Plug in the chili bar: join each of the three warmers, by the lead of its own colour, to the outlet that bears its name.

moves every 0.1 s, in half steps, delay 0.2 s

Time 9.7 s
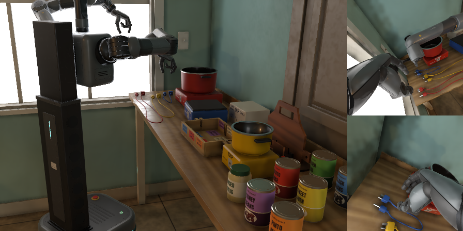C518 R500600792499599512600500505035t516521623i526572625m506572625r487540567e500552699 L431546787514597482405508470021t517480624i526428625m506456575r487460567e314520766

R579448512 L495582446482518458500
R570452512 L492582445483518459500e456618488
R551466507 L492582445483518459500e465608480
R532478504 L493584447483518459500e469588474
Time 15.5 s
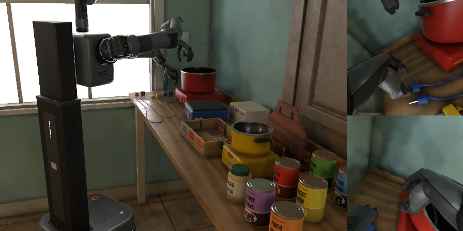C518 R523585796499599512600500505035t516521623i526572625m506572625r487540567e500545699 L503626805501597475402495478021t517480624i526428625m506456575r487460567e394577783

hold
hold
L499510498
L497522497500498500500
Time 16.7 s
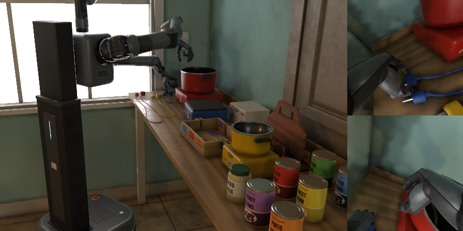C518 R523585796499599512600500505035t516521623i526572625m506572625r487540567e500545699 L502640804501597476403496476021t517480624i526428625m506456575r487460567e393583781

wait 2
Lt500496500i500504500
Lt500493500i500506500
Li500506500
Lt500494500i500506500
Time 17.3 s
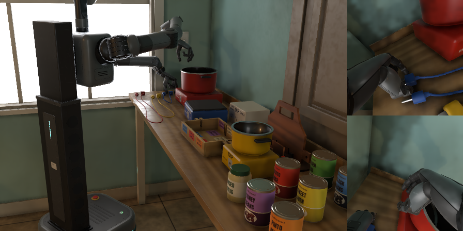C518 R523585796499599512600500505035t516521623i526572625m506572625r487540567e500545699 L502640804501597476403496476017t517477624i526431625m506456575r487460567e393583781

Lt500495500i500507500
Lt501487496i499514495m500500498r500500499
Lt503473490i498527488m500500497r500500497
Lt505463483i497535480
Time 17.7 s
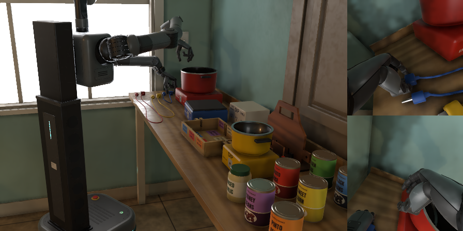C518 R523585796499599512600500505035t516521623i526572625m506572625r487540567e500545699 L502639804501597476403496476011t516473624i525435626m506456575r487460567e393583781

L500498500i497534482m500500497r500500497
L499490498t509463484i497535481m500500497r500500497
L499478498m500500497r500500497
L500464500m500500497r500500497
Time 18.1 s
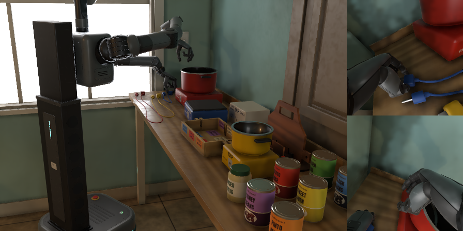C518 R523585796499599512600500505035t516521623i526572625m506572625r487540567e500545699 L502639804501597476403496476007t511470622i525437625m506456571r487460563e393583781

L500456500
L500460500t513464484i497535481m500500497r500499497
L500472500e498482510
L500486500t514464484m500500497r500499498
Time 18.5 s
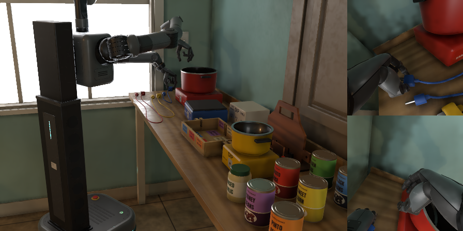C518 R523585796499599512600500505035t516521623i526572625m506572625r487540567e500545699 L502631804502597476403496476007t511470623i525437625m506456568r487459560e392580783

hold
Lm500499498r500499499
hold
hold
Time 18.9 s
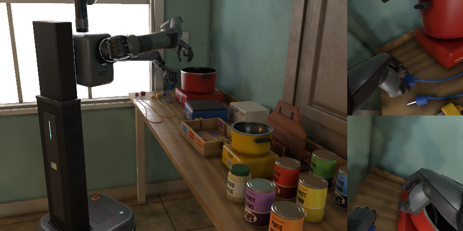C518 R523585796499599512600500505035t516521623i526572625m506572625r487540567e500545699 L502629804501597476403496476008t513471623i525437625m506456565r487458558e392579784

L498498490499500498500
L493496479498498494500
R493508499 L486494462497496488500
R487516499 L479492446495494483500
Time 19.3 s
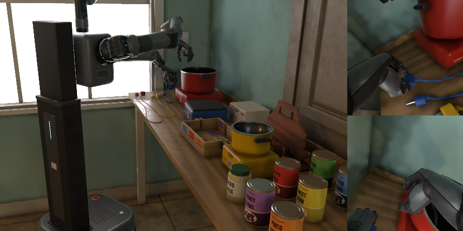C518 R523585796499599512600500505035t516521623i526572625m506572625r487540567e500545699 L501629802503597476403497475009t514471623i525437625m506455564r487458557e389580784

R478530499 L476490432491492478500t512463483m500500499r500499499
R467544499500498500500 L472490423490492476500
R458558498 L472492418490492476500
R454562500 L472492418489492474500
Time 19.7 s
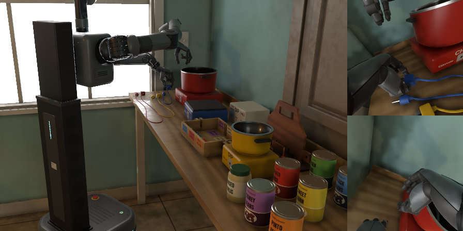C518 R519591796499599512600500505035t516521623i526572625m506572625r487540567e501548699 L497627788519594472405510470009t515472623i525437625m506455563r486457556e375588785

R454566498500498500500 L472490418489492474500
R452566499 L472492418491492473500
R452568499500498500500e490540508 L474492418491490473500
R452566499 L475492419490490476500
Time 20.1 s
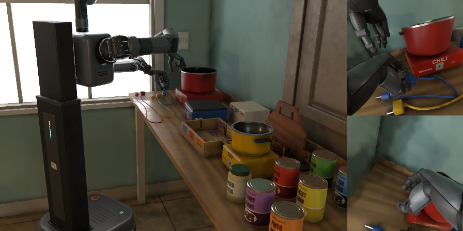C518 R507607796499599512600500506035t516521623i526572625m506572625r487540567e500554700 L491625768541585467412528462009t516472623i525437625m506455563r486457556e361602778

R451566497500498500500 L474492418490492476500
R454566498 L475494419491492473500
R458560498500498500500 L477494429492492475500
R465550499 L481494439494494481500
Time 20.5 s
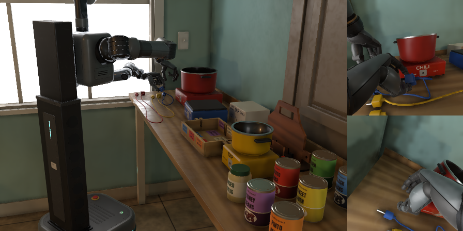C518 R498620796499599512600500507035t516521623i526572625m506572625r487540567e497561702 L486623753556575465420539454009t516472623i525437625m506455563r486457556e352616760

R475536497 L486496456495496487500e482530440
R484522498 L492498471496498491500e488518462
R494510500 L496500486e494508481
L500500496499500498500e498502494
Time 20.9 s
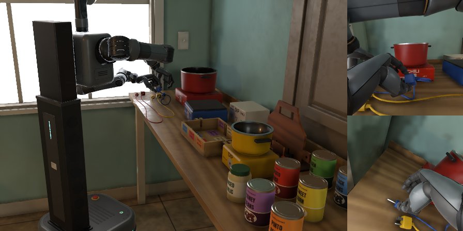C518 R492629795499599512600500508035t516521623i526572625m506572625r487540567e495565703 L483621742566566464427546450009t516472623i525437625m506455563r486457556e347623746

hold
L500500500
R500498500
R500504496500498500500
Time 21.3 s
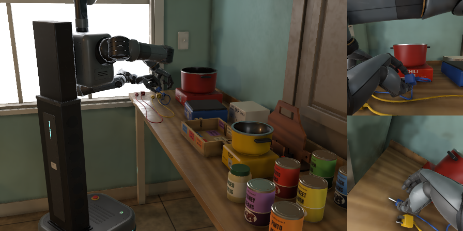C518 R492629796499599512600500508035t516521623i526572625m506572625r487540567e495566704 L483621742566566464427546450009t516472623i525437625m506455563r486457556e347624745

R500514489
R501528482500496500500
R502540480500494500500
R501544482
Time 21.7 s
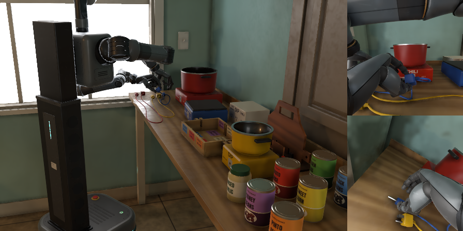C518 R492632794499599512600500510035t516521623i526572625m506572625r487540567e496567702 L483621742566566464427546450009t516472623i525437625m506455563r486457556e347624745

R500540489501498502500
R498532496
R500520500500498500500
R500512500
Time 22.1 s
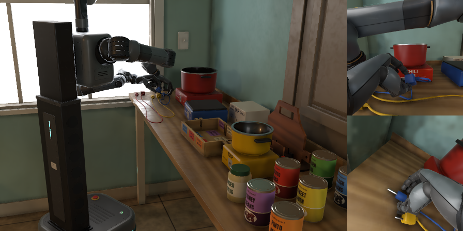C518 R492640791498599512599500512035t516521623i526572625m506572624r487540567e497570700 L483621742566566464427546450009t516472623i525437625m506455563r486457556e347624745

Rm500502501
hold
hold
Rt500505500i499494499m500497501
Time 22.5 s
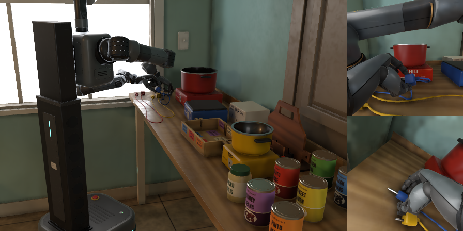C518 R493640791499599512599499513035t516521623i526572625m506571623r487540567e496570700 L483621742566566464427546450009t516472623i525437625m506455563r486457556e347624745

hold
Ri499495500 Lt511462482
Rt500504500i500496500m500497501
Rt500504500m500497501
Ri500495500
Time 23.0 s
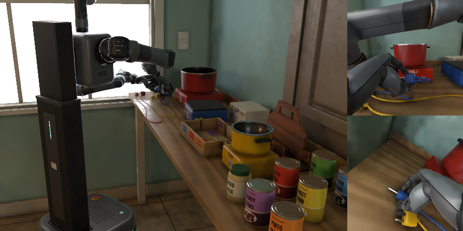C518 R493640791499599512599499513025t516526623i525565624m506570624r487540567e496570700 L483621742566566464427546450010t518472624i525436625m506455563r486457556e347624745

Rt500504500m500497501
Rt500499500i500501500m500496501
hold
Lt506462482
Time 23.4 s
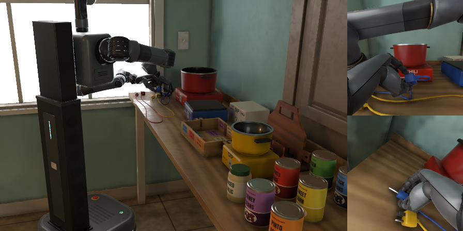C518 R493640791499599512599499513022t516528624i525564625m506569624r487540567e496570700 L483621742566566464427546450010t519472624i525436625m506455563r486457556e347624745

Rm500496500
Rm500496500
hold
Rm500496501
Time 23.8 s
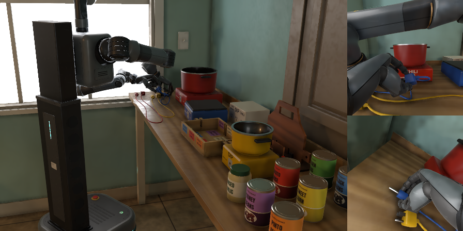C518 R493640791499599512599499513023t516526623i525565624m506566624r487540567e496570700 L483621742566566464427546450010t518472623i525436625m506455563r486457556e347624745

hold
Rm500497501
Rm500496500
hold
Rm500496500
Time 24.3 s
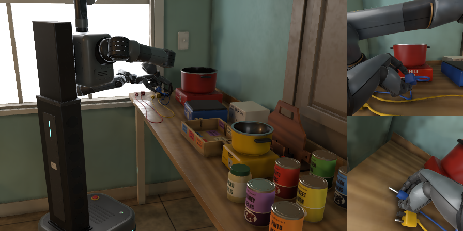C518 R493640791499599512599499513021t516526623i525565624m506564624r487540567e496570700 L483621742566566464427546450010t518472623i525436625m506455563r486457556e347624745

hold
Rt501506499i500498500m500499500
Rt502518495i499492498m500495498r500500498
Rt503529490i499487496m500489496r500500497
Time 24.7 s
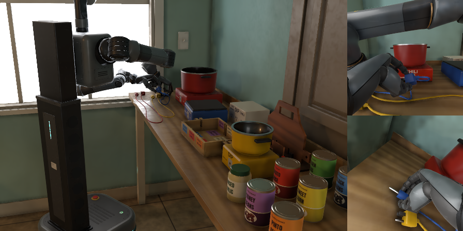C518 R493640791499599512599499513021t516526623i525565624m506562624r487540567e496570700 L483621742566566464427546450010t518472623i525436625m506455563r486457556e347624745

Rt503529488i499485494m500486494
R496504500t503528489m500485494r500500497
R496494500i499485495r500500497
R496478500r500500497
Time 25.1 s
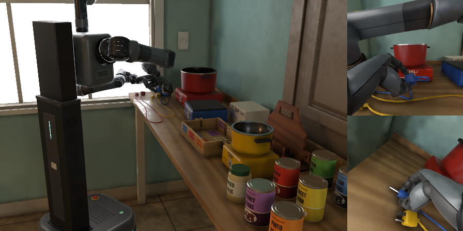C518 R493641791499599512599500513015t516531623i525563624m506562623r487540564e496570700 L483621742566566464427546450010t518472623i525436625m506455563r486457556e347624745

R500458500t504525491i499487496m500487495r500500497
R500454500t503519494i499490497m500490496r500500497
R500464500
R500480500r500501498
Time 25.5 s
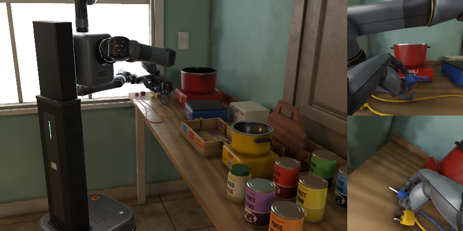C518 R492635791498599512599500513015t516531623i525563624m506562624r487540560e498567700 L483621742566566464427546450010t518472623i525436625m506455563r486457556e347624745

R500492500r500501498
hold
hold
R499488498500502500500r500502499
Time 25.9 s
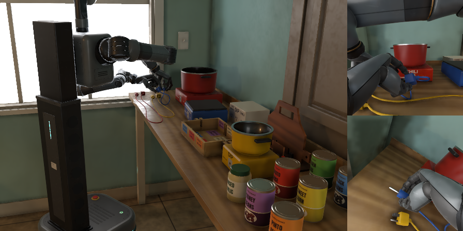C518 R492631791498599512599500513016t516530623i525563624m506562624r487541557e498566699 L483621742566566464427546450010t518472623i525436625m506455563r486457556e347624745

R501472497
R500448496500504500500
R501428491500506500500
R500408489500506500500e509466496
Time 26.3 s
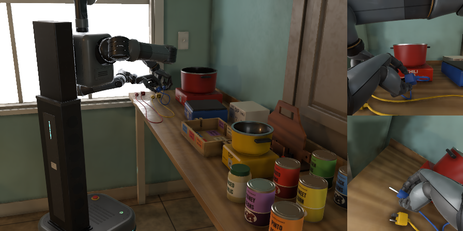C518 R493627791498599512599500512016t516530623i525563624m506562624r486543556e499563699 L483621742566566464427546450010t518472623i525436625m506455563r486457556e347624745

R502402488500506500500t503521493m500489496 Lt506462483
R501402487500510500500t504525491i499488496m500487495
R500410480500514500500t504527489i499486495m500486494
R501430465498522501500t504529488m500485493e505452491
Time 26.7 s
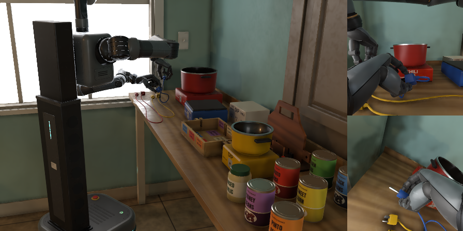C518 R493605788499599513600500505015t516530623i525563624m506562624r486543556e502555698 L483621742566566464427546450009t515471623i525436625m506455563r486457556e347623745

R502452447498532501500e508450488
R506474430499542498500t504528489e509446481 Lt511463483
R505490418499550498500e510446476
R504500412498554501500e509450475
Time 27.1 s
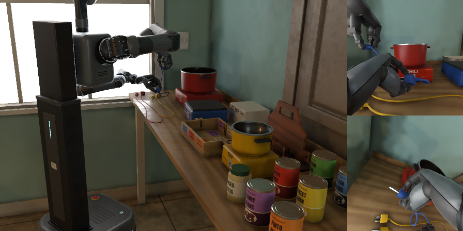C518 R493594777502599513599500483015t516531623i525563624m506562624r486543556e503544695 L483621742566566464427546450009t514471623i525437625m506455563r486457556e347623745

R504500412498556501500e507454475
R506502411498556501500e505452472 Lt507462483i497537480
R506502411498554501500e505454470
R506500411498556501500e506460467
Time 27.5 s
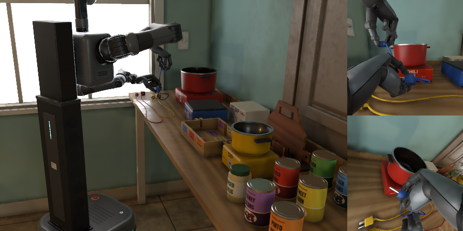C518 R494593759507599512584501446015t516531623i525563624m506561624r486543556e505533688 L483621742566566464427546450009t514471623i525437625m506455563r486457556e347624745

R505500413498556501500e505464465
R505502413498556501500e503460462
R506502411498554501500e501456456
R505500409498548501500e498452449
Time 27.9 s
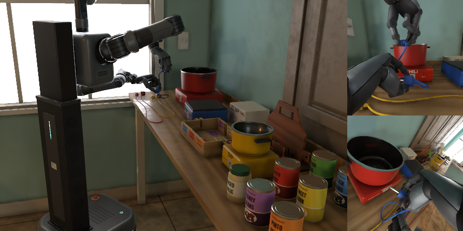C518 R495593740510599508556501417015t516531623i525563624m506561624r486543556e506525680 L483621742566566464427546450007t508470622i525438625m506455563r486457556e347623745

R506500406498540501500e497454441
R507502402498530501500e506470426 L500498496
R505502398498522501500 L502498490
R506504396498516501500 L508498484
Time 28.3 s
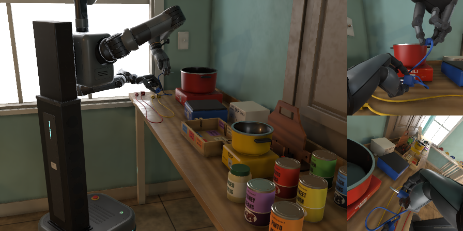C518 R496593723512599505531501405015t516531623i525563624m506561624r486543556e507516667 L483621742566566464427546450007t508470622i525438625m506455563r486457556e347624745

R507506397498512501500 L512498478
R506518404498508501500 L514498470
R504532412498506501500 L515496468
R503552419498506501500 L515496468
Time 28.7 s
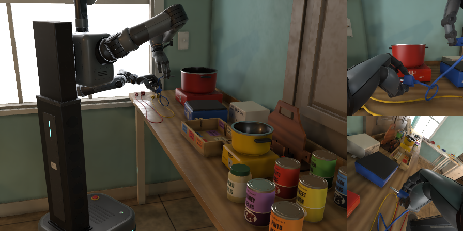C518 R497594701512599503521501402015t516531623i525563624m506561624r486543556e509518646 L485621738566566464427546450007t508470622i525438625m506455563r486457556e349625741

R502566428 L515496468
R504574431 L517496467
R503576434 L515496468
R503578434 L513498469e515504485
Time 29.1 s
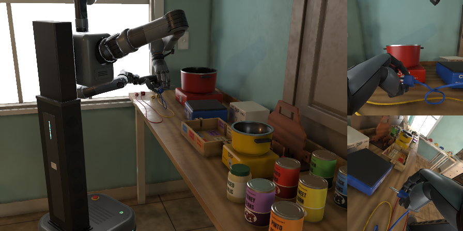C518 R497606684512599503518500402015t516531623i525563624m506561624r486543556e509524633 L488620731566566464427546450007t508470622i525438625m506455563r486457556e354627735

R503576434 L511498474e514502496
R503570440 L508496484e510500504
R502562447 L506498489e507498506
R501544461e497520477 L502500495e502498506
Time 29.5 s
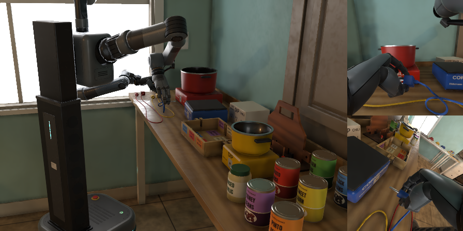C518 R498623670512599502518500402015t516531623i525563624m506561624r486543556e508530626 L491620725566566464427546450007t508470622i525438625m506455563r486457556e356627734

R501526476 Le502500504
R500512489t504525490i499487495m500486493
Rt503519494i499490497m500489495
hold
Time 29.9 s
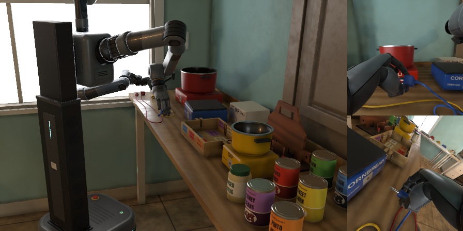C518 R498632662512599502518500402015t516531623i525563624m506561624r486543556e508533622 L492620724566566464427546450007t508470622i525438625m506455563r486457556e357627734

hold
R507500501
R515502505500498500500
R526506511
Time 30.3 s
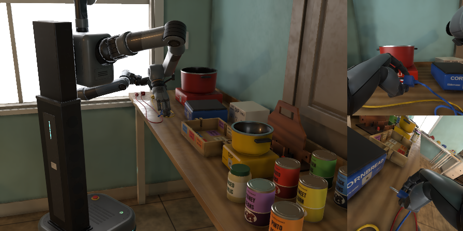C518 R498632662512599502518500402016t517530623i525563624m506561624r486543556e508533622 L492619724566566464427546450007t508470622i525438625m506455563r486457556e357627734

R534508514500496500500
R540506513
R540506512502498499500
R532504508
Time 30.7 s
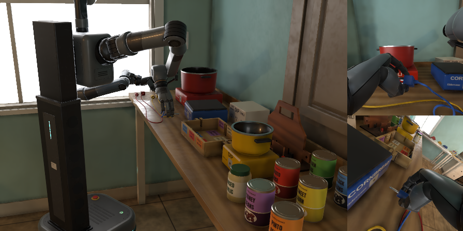C518 R506633665512599502520500402016t517530623i525563624m506561624r486543556e508533624 L492620724566566464427546450007t508470622i525438625m506455563r486457556e357627734

R522502506
R515502505
R508502503
R504500500
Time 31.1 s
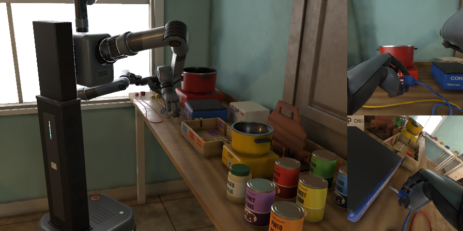C518 R511634666512599503520501402016t517530623i525563624m506561624r486543556e508533624 L492619724566566464427546450007t508470622i525438625m506455563r486457556e357627734

hold
hold
hold
R501500502
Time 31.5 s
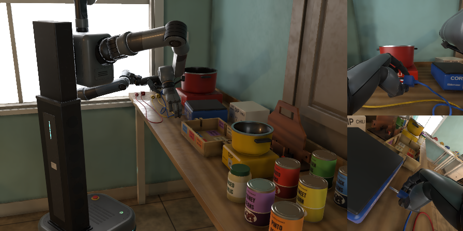C518 R512634666512599503520501402016t517530623i525563624m506561624r486543556e508533624 L492619724566566464427546450007t508470622i525438625m506455563r486457556e357627734

R505500502499498498500
R510498502
R512498502
R510500502
R507500501
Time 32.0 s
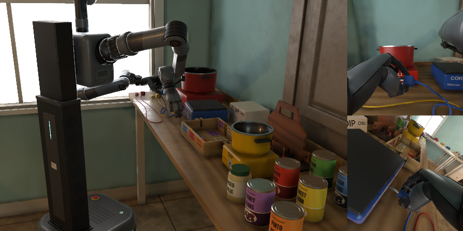C518 R514634667513599503521500402016t517530623i525563624m506561624r486543556e508533624 L492619724566566464427546450007t508470622i525438625m506455563r486457556e357627734

hold
Rt502523492i499489496m500488494
Rt501520494i499490497m500490496
hold
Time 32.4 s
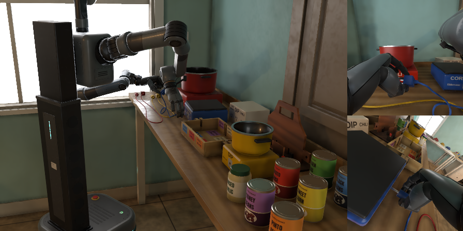C518 R515634667513599503521500402016t517530623i525563624m506561623r486543556e508533624 L492619724566566464427546450007t508470622i525438625m506455563r486457556e357627734

R500500500t502523492i499489496m500488495
R505500502t502526490i499487495m500487493
R510500502t503529489i499485495m500485493
R512498504t502526490i499487495m500487493
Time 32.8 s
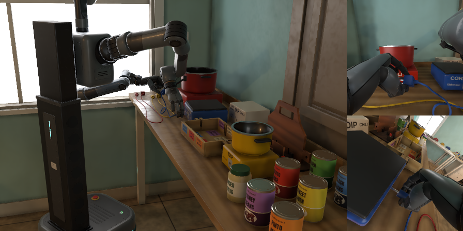C518 R515634667513599503521500402015t517530623i525563624m506561624r486543556e509533624 L492619724566566464427546450007t508470622i525438625m506455563r486457556e357627734

R515498505500502500500t503528489i499486495m500486493
R518500506500504500500
R520500507500504500500m500485493
R518500508500504500500
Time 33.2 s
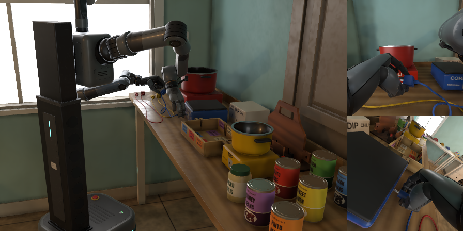C518 R517634667512599503520500402015t516530623i525563624m506561623r486543556e509533625 L491619724566566464427546450007t508470622i525438625m506455563r486457556e357627734

R513500505
hold
R510498504
hold
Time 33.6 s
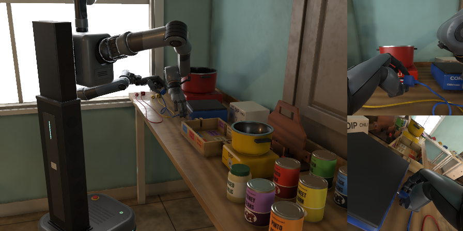C518 R518634667512599502517500402015t515530623i525562624m506562624r486543556e509533625 L491619724566566464427546450007t508470622i525438625m506455563r486457556e357627734

hold
R513500505502502499500
hold
R515500505499502498500
R518500506499502498500
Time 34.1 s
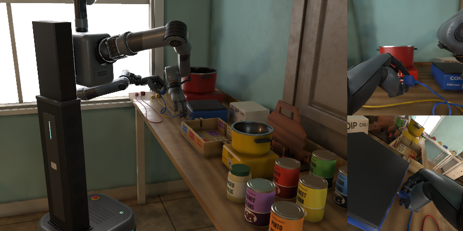C518 R519635667511599502517500401015t515530623i525562624m506562624r486543556e509533625 L491619724566566464427546450007t508470622i525438625m506455563r486457556e357627734

Rt507528489m500484492
hold
hold
R518500506t509540479i498480492m500478488
